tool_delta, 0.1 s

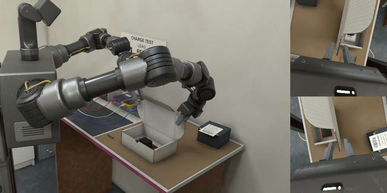R 181 517 1102, -29 86 41, 72 -8 68, 33. L 3 516 1292, 39 86 -31, -73 8 -68, 29. Base. Camera 690, 2 35 94, 100 -5 0

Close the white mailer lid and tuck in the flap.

R500500500500500500467 L500500500500500500472 B500500500
